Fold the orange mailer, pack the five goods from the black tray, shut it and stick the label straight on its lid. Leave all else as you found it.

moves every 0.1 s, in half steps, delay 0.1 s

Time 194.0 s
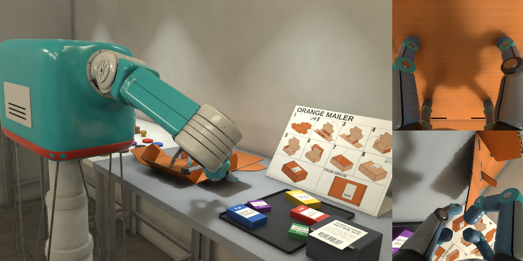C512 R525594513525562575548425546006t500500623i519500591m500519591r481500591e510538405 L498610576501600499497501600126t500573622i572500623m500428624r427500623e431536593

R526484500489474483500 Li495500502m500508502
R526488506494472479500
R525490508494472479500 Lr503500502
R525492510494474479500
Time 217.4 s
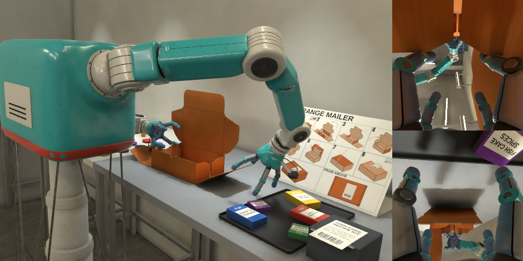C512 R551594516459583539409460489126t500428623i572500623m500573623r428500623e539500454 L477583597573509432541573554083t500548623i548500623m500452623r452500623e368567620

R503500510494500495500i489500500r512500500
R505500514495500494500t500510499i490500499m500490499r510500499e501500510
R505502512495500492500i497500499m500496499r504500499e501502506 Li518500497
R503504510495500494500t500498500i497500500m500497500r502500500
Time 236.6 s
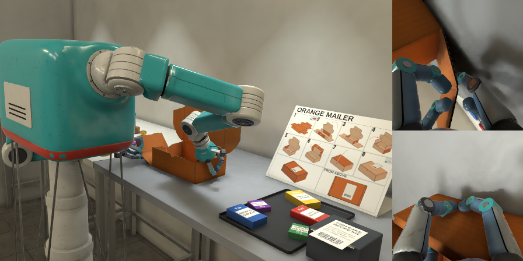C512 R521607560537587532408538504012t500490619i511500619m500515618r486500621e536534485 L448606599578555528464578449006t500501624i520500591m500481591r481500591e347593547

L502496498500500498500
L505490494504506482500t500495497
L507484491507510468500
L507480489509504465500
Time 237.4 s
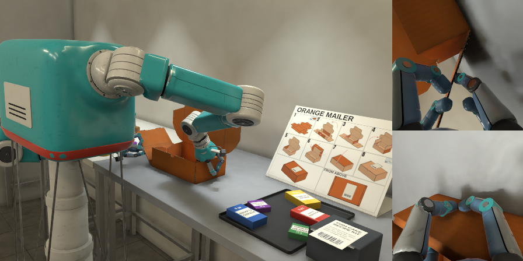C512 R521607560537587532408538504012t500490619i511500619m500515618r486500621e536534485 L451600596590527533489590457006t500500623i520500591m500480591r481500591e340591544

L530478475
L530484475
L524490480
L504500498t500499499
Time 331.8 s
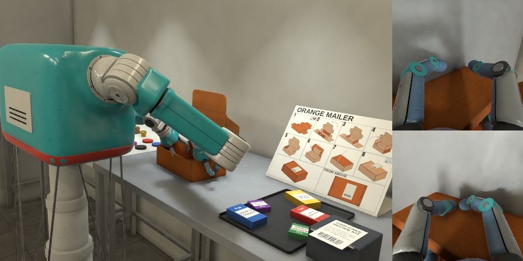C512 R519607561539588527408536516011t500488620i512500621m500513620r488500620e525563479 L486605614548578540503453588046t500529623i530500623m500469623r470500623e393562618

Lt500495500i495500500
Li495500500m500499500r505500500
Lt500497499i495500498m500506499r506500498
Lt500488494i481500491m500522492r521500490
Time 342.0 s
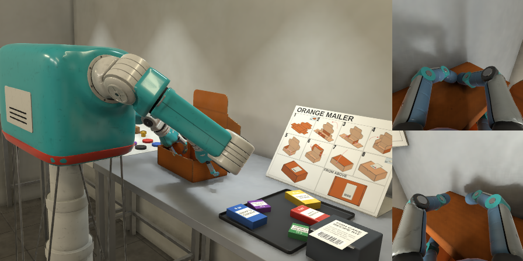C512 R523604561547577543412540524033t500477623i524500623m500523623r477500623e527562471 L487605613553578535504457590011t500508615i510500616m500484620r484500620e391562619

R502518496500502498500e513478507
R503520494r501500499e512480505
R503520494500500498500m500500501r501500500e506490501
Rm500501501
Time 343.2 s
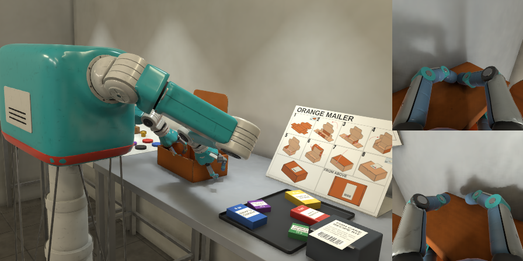C512 R523606561546578543411539524033t500477623i524500623m500523623r477500623e531554475 L486605613553578535503457590011t500508615i510500616m500484620r484500620e391562619

hold
hold
R506522495499500492500t500492500i508500500m500508500r492500500
R504514496495500490500t500491500i509500500m500510500r491500500
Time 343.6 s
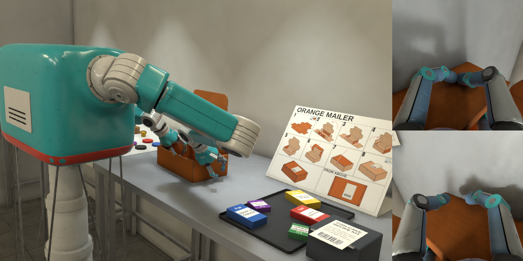C512 R523607561545579542411538524034t500476623i524500623m500523623r476500623e532553475 L486605613553578535503457590011t500508615i510500616m500484620r484500620e391562619

R502506498495498490500m500508500
R502500500495498490500
R500492502493500489500
R498488504493500491500
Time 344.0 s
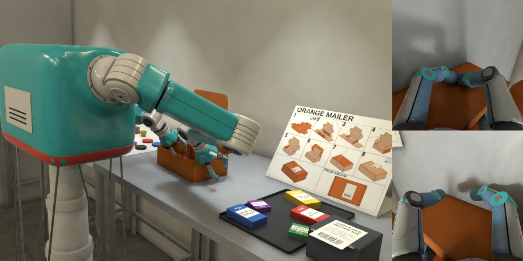C512 R523606561548579537412543521051t500468623i532500623m500533624r468500623e532552478 L486605613552578535503457590011t500508615i510500616m500484620r484500620e391562619

R498490504
hold
Rm500499499
hold
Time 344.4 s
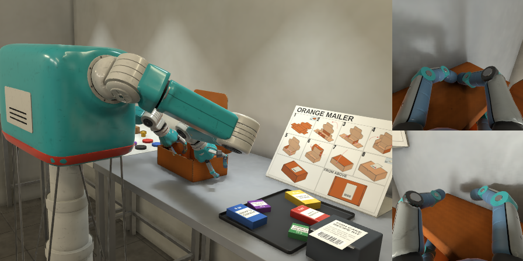C512 R523605561550579536413546520053t500468623i533500623m500534624r467500623e531552480 L486605613553578535504457590011t500508615i510500616m500484620r484500620e391562619

Rm500498499
hold
R500498502
Rm500497500
R500498502
hold
Rm500497499
hold
Rm500497499 Lt500490492i477500482m500531475r529500476
L500504502504498500500t500503501i494500496m500515491r513500492
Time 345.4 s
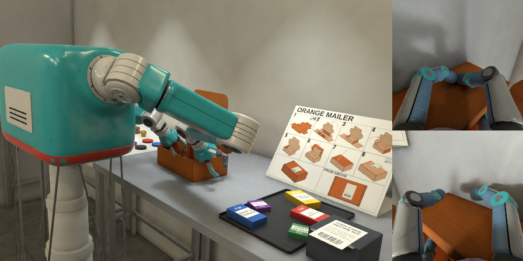C512 R523605562550579536413546520052t500468623i533500623m500533623r467500623e531552480 L486605613552578535503457590011t500508615i510500616m500484620r484500620e391562619

Lt500520506i516500505m500491501r490500501
L500504502502498500500t500526508i525500507m500482503r481500504
L498502502502496500500t500525506i528500507m500479503r478500504
L500502500t500512502i516500503r485500502
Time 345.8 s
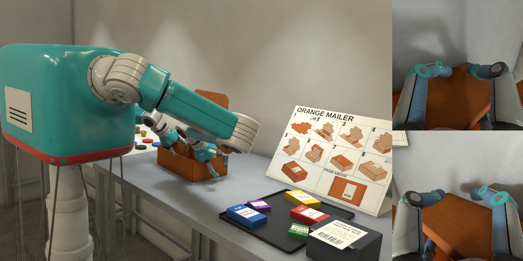C512 R523605562550579536413546520051t500468623i533500623m500533623r467500623e531552480 L486605613551578536503457590041t500528622i525500622m500474622r474500622e391562619

L500502498504496500500t500503500i506500500m500494500r495500500
Rm500498500 L500500498m500499500
L502500496502496500500m500501500
hold
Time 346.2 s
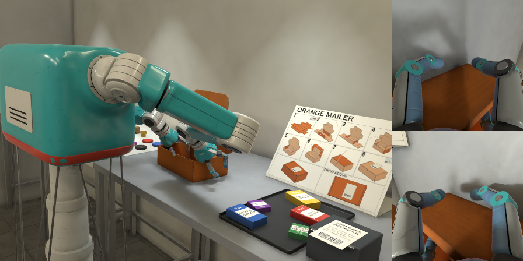C512 R523605562550579536413546520051t500468623i533500623m500532623r467500623e531552480 L486605613550578537502456590057t500535623i535500623m500464623r465500623e392562618

L502500496502496500500
hold
hold
hold
L499476490499496506500
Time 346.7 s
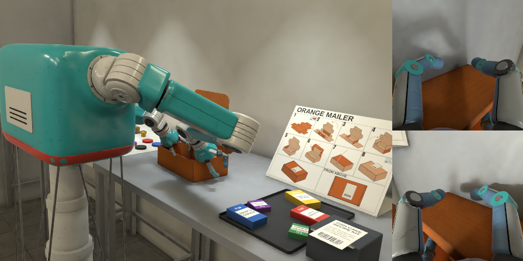C512 R523605562550579536413546519051t500468623i533500623m500532623r467500623e531552480 L486605613549578538501456590056t500535623i535500623m500465623r465500623e393562618

L495450484495496512500
Rm500499500 L493434483490496517500
L487430485486498521500
L485424485482498523500
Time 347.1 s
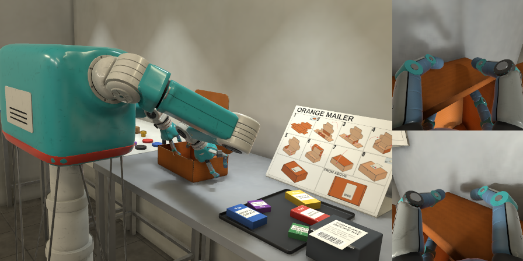C512 R523605562550579536413546520051t500468623i533500623m500532623r467500623e531552480 L485597610543584535503460592056t500535623i535500623m500465623r465500623e396558619

L485424485482498523500
L491450489488500517500
hold
hold
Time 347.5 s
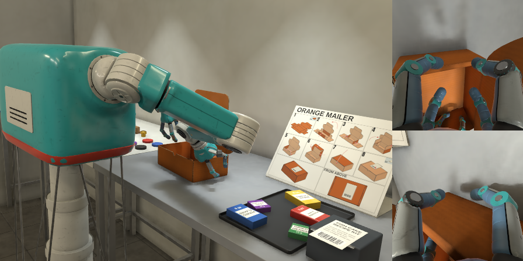C512 R523605562550579536413546520051t500468623i533500623m500533623r467500623e531552480 L483583607529592525507472596056t500535623i535500623m500465623r465500623e402550621

hold
hold
R498496500504500502500t500508500i492500500m500499500r508500500
R498492500508498505500t500513500i488500500r513500500
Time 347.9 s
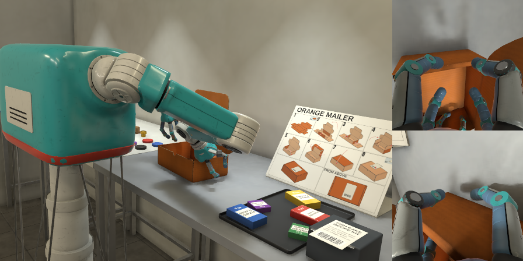C512 R523605562550579536413546520051t500468623i533500623m500533623r467500623e531552480 L482584607529593525508472596056t500535623i535500623m500465623r465500623e402550620

R498492500510496505500t500513500i488500500r513500500
R500492500510496505500t500513500i488500500m500499500r513500500
R500492498508498505500t500506500i488500500r512500500
R498494498506498505500t500502499i498500499m500496499r504500498
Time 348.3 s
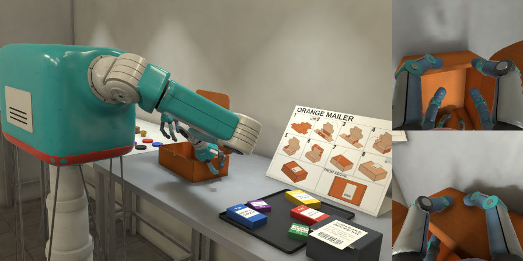C512 R523604562545578542411541520037t500482624i519500624m500532623r479500625e532552477 L482584607529593525508472596056t500535623i535500623m500465623r465500623e402550620

R498496500506496505500t500504496i495500496m500491497r508500494
R498498500504496502500t500506496i494500495m500488497r509500494 L498496500
R498498500504496502500
R498500498504496502500t500505498i495500498m500493498r508500497
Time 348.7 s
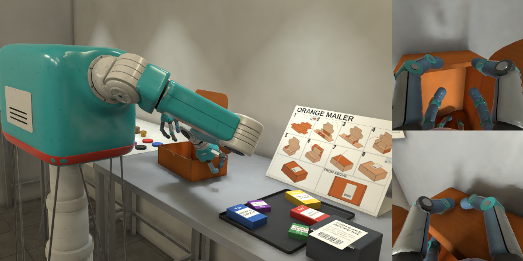C512 R522604562542578546409537519024t500486621i514500621m500524621r485500622e533551474 L482584607529593525507472596056t500535623i535500623m500465623r465500623e402550621

R500500498504498502500t500504499
R500498498504498502500
Rm500500501
R498498500m500501501
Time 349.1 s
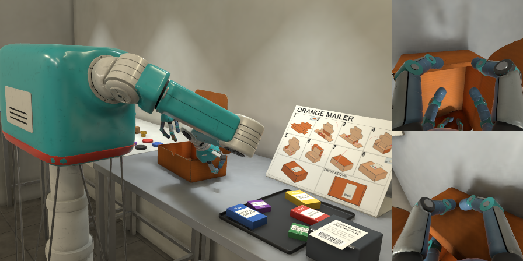C512 R523604562540578549408535519018t500487621i513500620m500519620r486500622e533552472 L482583607529593525507472596056t500535623i535500623m500465623r465500623e402550621

hold
Ri498500500m500499499
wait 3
R498502498
R498506498498502498500
R498510498i498499499m500499500r507499497
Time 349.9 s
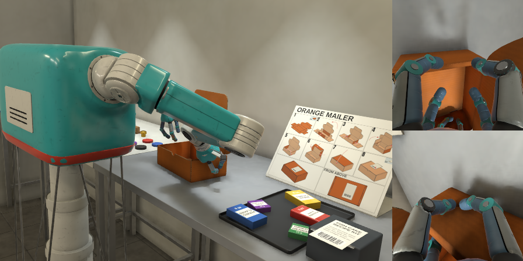C512 R523604562540578549408536519017t500487621i513500621m500518619r486500622e533552472 L482583607529593525507472596056t500535623i535500623m500465623r465500623e402550621

R500512498498502500500t500504498i497499499m500498499r509499496
R500514498t500505497i496499498m500496498r510499494
R500516498i495499498m500496498r511499494e498504502
R500520496500500500500i495499498r511499494e498504500
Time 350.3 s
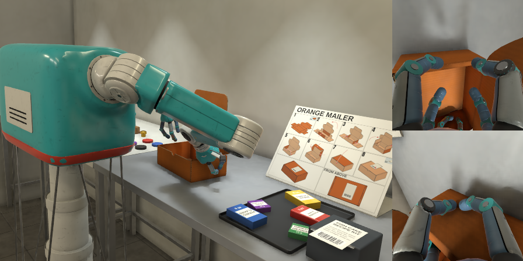C512 R523605562541578547409537520015t500488621i512500620m500517619r486500621e532553473 L482583607529593525507472596056t500535623i535500623m500465623r465500623e402550621

R500524496t500504498i496499499r511499495
Rt500505498i493500496m500498500
hold
R500522498500500498500
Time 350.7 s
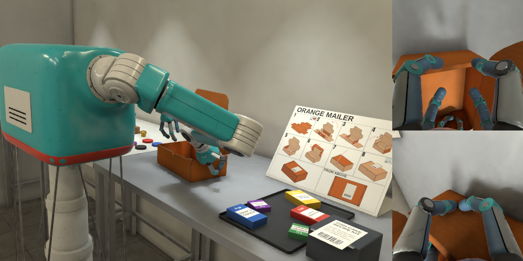C512 R523606562541578547409536520014t500489620i512500620m500517619r486500621e533552473 L482583607529593525507472596056t500535623i535500623m500465623r465500623e402550621

hold
hold
hold
R500522496
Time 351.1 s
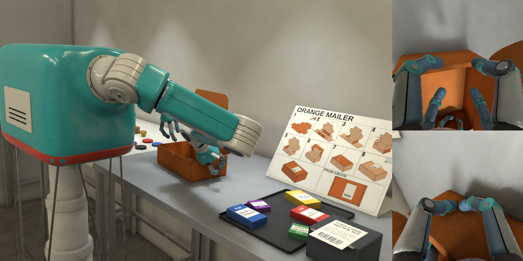C512 R523606562542578547409537520014t500489620i512500620m500517619r486500621e532552473 L482583607529593525507472596056t500535623i535500623m500465623r465500623e402550621

R500524496
R500526496
R501528494
R501528494500500498500
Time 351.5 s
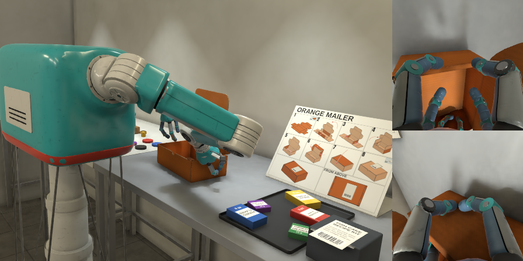C512 R523606562542578547409537520014t500489620i511500619m500517619r486500621e532552473 L482583607529593525507472596056t500535623i535500623m500465623r465500623e402550621

R501530494
hold
hold
R503528494498500498500t500502499i497500499m500499500r506500498
R503528492498502496500t500500499i499500500m500499500r501500500
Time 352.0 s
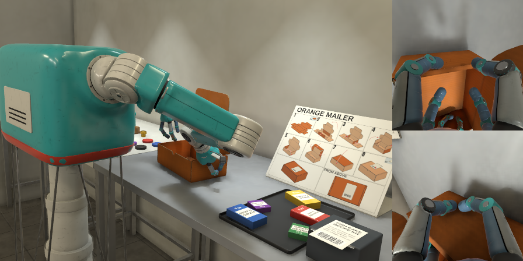C512 R523606562542578547409536520014t500489620i511500619m500517619r485500621e532552473 L482583607529593525507472596056t500535623i535500623m500465623r465500623e402550621

R503528492498502496500t500498500i502500500m500502500r499500500
R505528490498502496500t500497500i503500500m500503500r498500500
R507528491499502494500t500496500i504500500m500504500r497500499
R507526491t500497500i504500500m500504500
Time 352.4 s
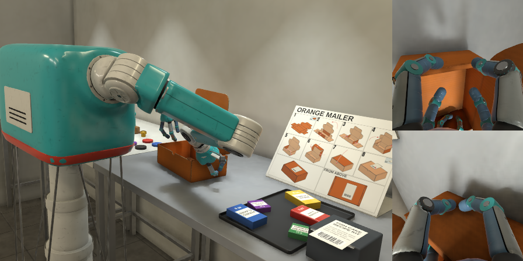C512 R523607562541579545409536520018t500487621i512500619m500518619r483500622e532552474 L482583607529593525507472596056t500535623i535500623m500465623r465500623e402550621

R507522491501502492500r498500500
Ri501500500
R505522492501502492500
hold
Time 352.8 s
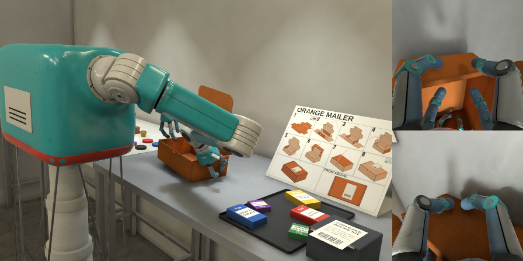C512 R523607561542580543409537520025t500484621i516500619m500522619r481500622e532552474 L482583607529593525507472596056t500535623i535500623m500465623r465500623e402550621

R505522494
hold
Rt500493501i505500501m500505501r495500500
Rt500484502i515500503m500515503r486500501
R505522494503502492500t500484502i517500503m500516503r486500501
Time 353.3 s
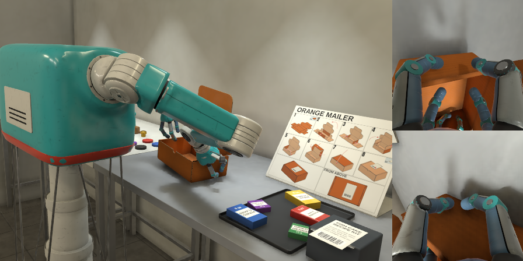C512 R523607561542580543409537520027t500483621i516500619m500523620r480500622e532552474 L482583607529593525507472596056t500535623i535500623m500465623r465500623e402550621

Rt500489501i514500503m500512502
R504522496t500495501m500504501
R502518496501502492500i504500501r497500500
R502516496t500499500m500503501
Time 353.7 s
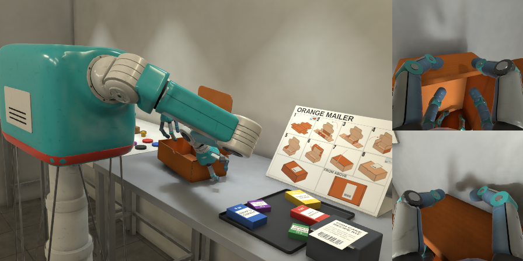C512 R523607561543580543410537521054t500467623i533500623m500535622r467500623e532553474 L482583607529593525507472596056t500535623i535500623m500465623r465500623e402550621

R502510498499504492500t500499500m500503501
R500504498499504492500
R500498500499504494500m500503501
R500492500499504494500m500503501
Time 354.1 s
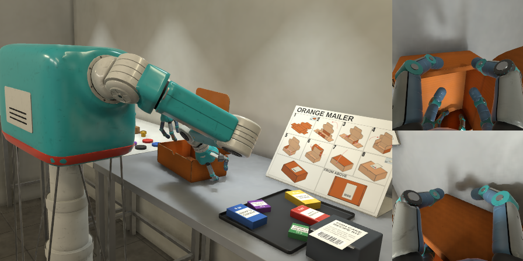C512 R523607561545580540411540522057t500466623i534500623m500536623r465500623e531553476 L482583607529593525507472596056t500535623i535500623m500465623r465500623e402550621

R500488500497504494500m500499500
R498484502m500497500
R498488502
hold
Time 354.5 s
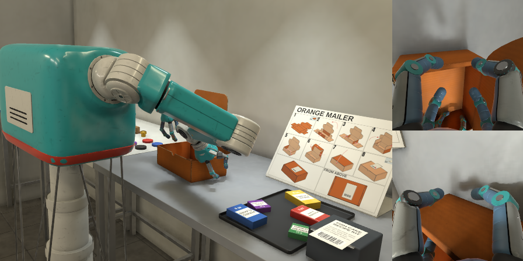C512 R523605562548580536412542523058t500465623i534500623m500537624r465500623e531553479 L482583607529593525507472596056t500535623i535500623m500465623r465500623e402550621

hold
hold
hold
R498498498
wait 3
R496488500491502511500 L458482516484498497500
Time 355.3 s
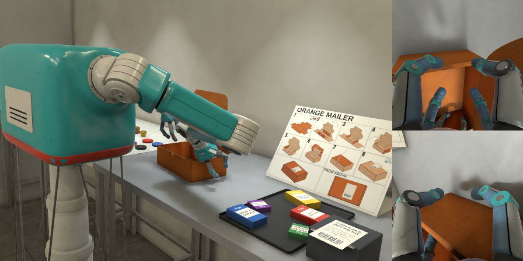C512 R523605562548580537412543523056t500465623i534500623m500535624r465500623e531553479 L482583607529593525507472596056t500535623i535500623m500465623r465500623e402550621

R490480499482502521500 L419466535468496495500
R486476503480502524500 L400460546460496495500
R486480503482502525500e504478522 L402460544460496495500
R485486509486502521500 L404460542462494497500e396510523
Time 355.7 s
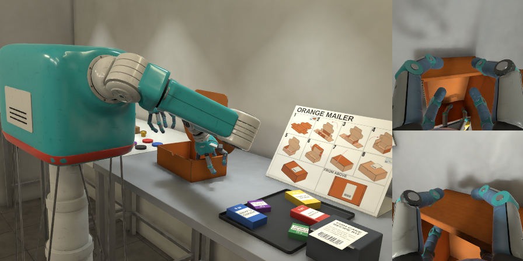C512 R521602562536589526407532520056t500465623i534500623m500535624r465500623e532550482 L466577614532595504504494600056t500535623i535500623m500465623r465500623e387552627

R483492517489498515500 L410464538464496497500
R484496525493490507500 L442478525478498498500
R489498529498484502500 L479490508492500499500
R491498531500482502500
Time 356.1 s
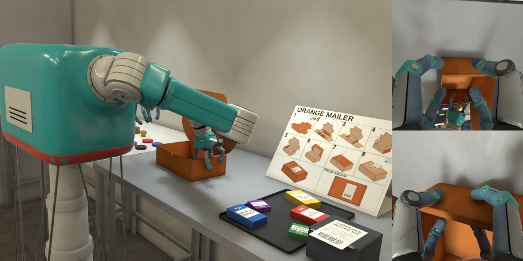C512 R517601566527594521404525514057t500465623i534500623m500535624r465500623e531547487 L451571621534593486502514599056t500535623i535500623m500465623r465500623e368553631

R491498531500482500500
R487498531500486500500
R486498527502490500500
R491498515
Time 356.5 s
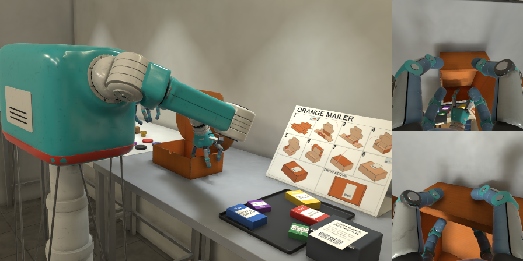C512 R515601573524594523403524503057t500465623i534500623m500535624r465500623e530547492 L451571620534593486502514599056t500535623i535500623m500465623r465500623e368553631

R496498504500498500500t500501500
hold
R498496498
R498492496500502500500t500496500i505500500m500504500r496500500
R499470486500506500500t500486499i513500500m500512499r487500500
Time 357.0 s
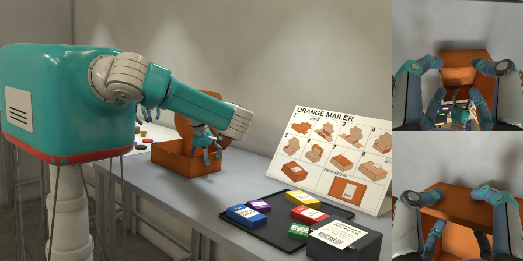C512 R514601574524594524403524501056t500465623i534500623m500535624r465500623e529547494 L451571620534593486502514599056t500535623i535500623m500465623r465500623e368553631

R500444476500512500500t500479500i521500500m500520500r480500500
R497424470498510502500t500476500i526500500m500526500r474500500
R495418465498506502500t500474500i528500500m500528500r472500500
R498422454496504504500
